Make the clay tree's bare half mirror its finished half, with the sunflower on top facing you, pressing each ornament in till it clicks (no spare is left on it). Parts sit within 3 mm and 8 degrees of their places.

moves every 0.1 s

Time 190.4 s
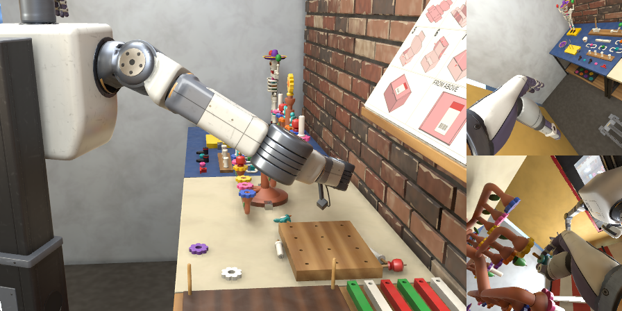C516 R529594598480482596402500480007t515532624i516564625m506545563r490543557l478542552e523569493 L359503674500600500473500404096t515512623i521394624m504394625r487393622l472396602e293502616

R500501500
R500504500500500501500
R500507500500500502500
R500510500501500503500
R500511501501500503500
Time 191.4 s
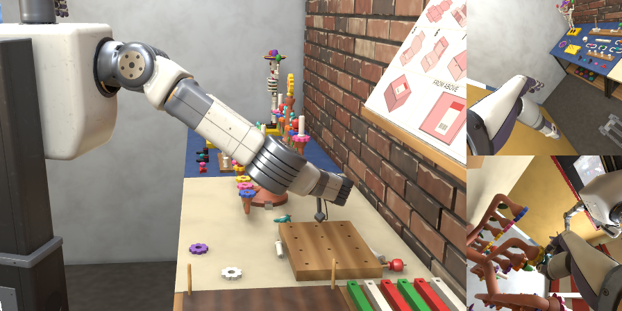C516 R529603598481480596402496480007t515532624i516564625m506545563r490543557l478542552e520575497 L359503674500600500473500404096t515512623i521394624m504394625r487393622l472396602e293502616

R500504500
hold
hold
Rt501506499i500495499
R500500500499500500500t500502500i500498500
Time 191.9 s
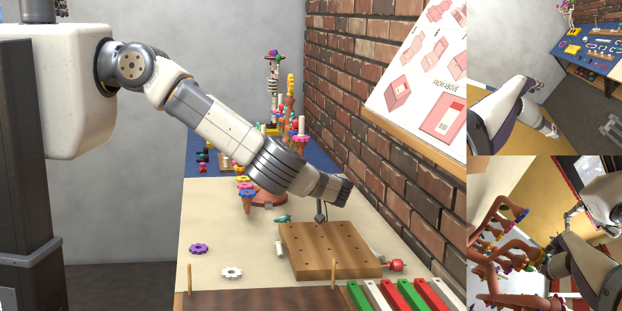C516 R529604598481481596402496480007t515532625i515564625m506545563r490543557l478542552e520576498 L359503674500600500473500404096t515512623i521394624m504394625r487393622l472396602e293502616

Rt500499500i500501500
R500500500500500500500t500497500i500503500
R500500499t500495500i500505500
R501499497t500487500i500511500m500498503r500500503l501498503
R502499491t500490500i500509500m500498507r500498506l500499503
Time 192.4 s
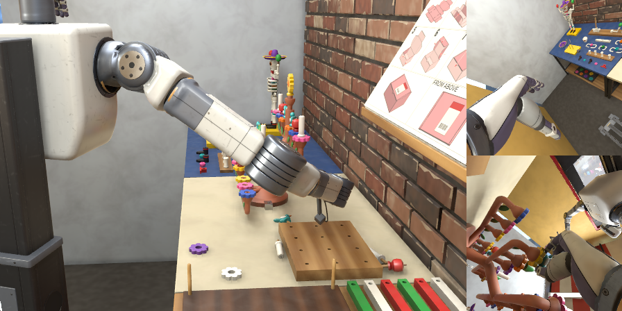C516 R529603597481481596402496480020t515523625i515572626m506544565r490543558l478541553e520576497 L359503674500600500473500404096t515512623i521394624m504394625r487393622l472396602e293502616

R502498483i500504500m500498508r500499504l501498505
R501497473500501500500t500499500m500500506r500497504l500500503
R500495467501503501500m500501505r500498503l500500503
R497493468501507503500r500498503l500500502
R495492474501513504500r500500502
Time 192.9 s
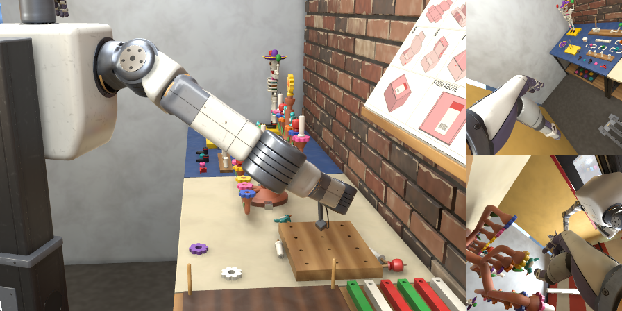C516 R529601584488480597401494486024t515520625i515574626m506543574r490539564l478540558e518571486 L359503673500600500473500404096t515512623i521394624m504394625r487393622l472396602e293502616

R494491484501519506500e477494458
R495490492501524508500r500501501l501500501
R495490498500527510500
R496489501500528511500
R497489504498527513500l500499501
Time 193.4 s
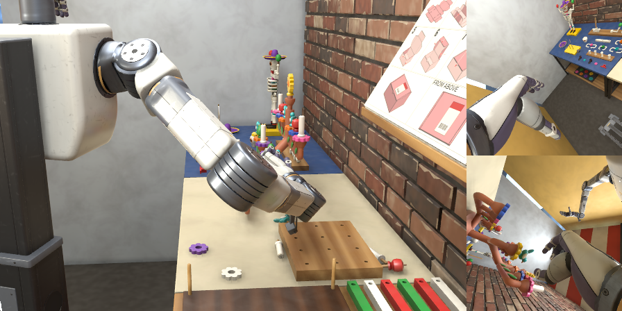C516 R528597581527481594405481523024t515520625i515574626m506543574r490540566l479540559e503572467 L359503673500600500473500404096t515512623i521394624m504394625r487393622l472396602e294502616

R497488506496525515500
R498488509494523517500
R498488511492521519500
R498488514490520519500
R498488515488518520500
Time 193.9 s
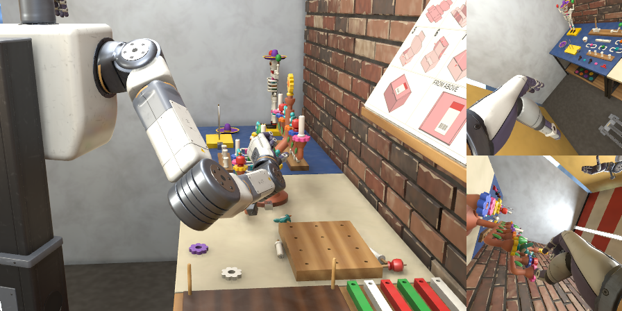C516 R529591586566507575432461563024t515520625i515574626m506543574r490540566l479539560e487577460 L359503673500600500473500404096t515512623i521394624m504394625r487393622l472396602e294502616

R498489516485516520500
R499490517483514519500
R499492517481513518500
R499493517479511518500
R498495517477510517500e540506535
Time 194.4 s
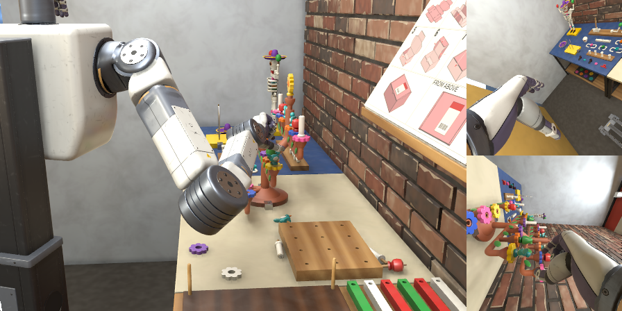C516 R529588592571545554459465584024t515520625i515574626m506543574r490540566l479539560e490582466 L359503673500600500473500404096t515512623i521394624m504394625r487393622l472396602e294502616

R498497516476509515500
R497499515474508513500
R497500514473507510500
R496502512472506509500
R496503510472505508500
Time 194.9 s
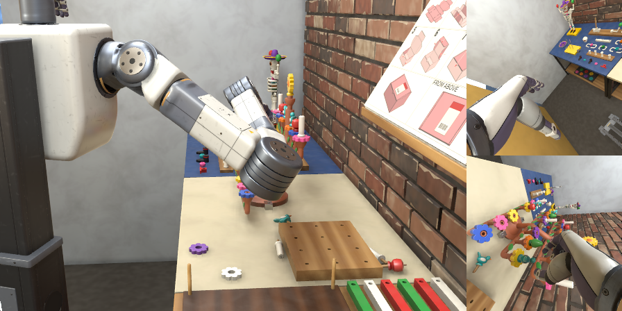C516 R526589599562577515476501597024t515520625i515574626m506543574r490540566l479539560e517575489 L359503674500600500473500404096t515512623i521394624m504394625r487393622l472396602e294502616

R496503507474505506500
R497503505477504505500
R497503502483503504500
R498502501489502503500
R498501501494501502500
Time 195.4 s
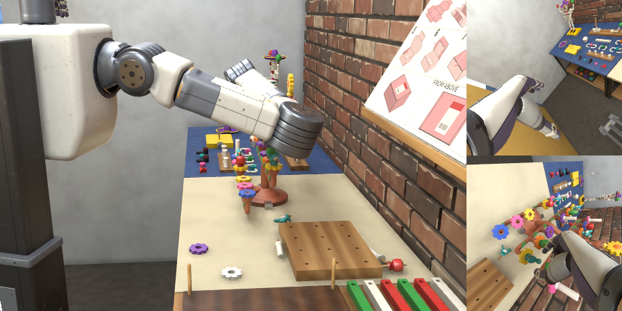C516 R525591600557581487480528594024t515520625i515574626m506543574r490540566l479539560e531560508 L359503674500600500473500404096t515512623i521394624m504394625r487393622l472396602e294502616

R499500501497500501500
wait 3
R500500500
hold
hold
R500501500500498500500t500503499i500498499
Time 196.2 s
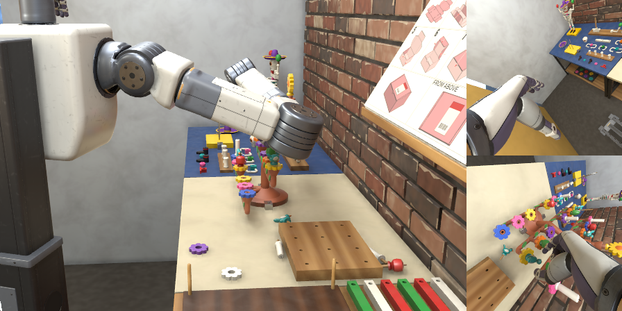C516 R524591600556581486480530593024t515520625i515574626m506543574r490540566l479539560e531561510 L359503673500600500473500404096t515512623i521394624m504394625r487393622l472396602e294502616

R501503499500495500500t500511498i500491498m500500499r500500499l500500499
R502506499500491500500t500506499i500495499m499500500r499500500
R503508498500487500500t501515496i502486497m500500498r500500498l500501498
R503510498500485500500t500497501i500503501m500500501r500500501l501500500
R504512497500485500500t501509498i501492498m500500499r500500499l501500499
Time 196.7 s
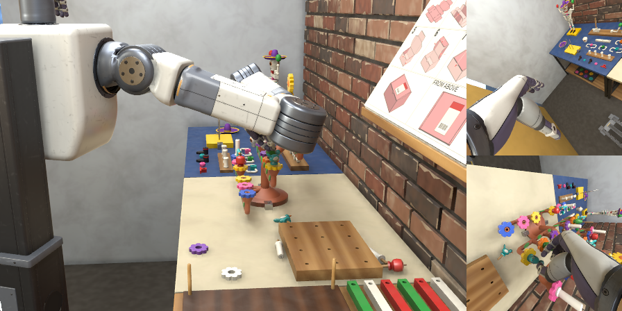C516 R526594599558581497463530588009t516530623i516565624m506543573r490540565l479539559e532557504 L359503673500600500473500404096t515512623i521394624m504394625r487393622l472396602e294502616

R505513498500489500500t499491502i498507502m500500502r500500502l500500501
R505512498500493500500r500500501l500500501
R503510499
R502507500
R501504500
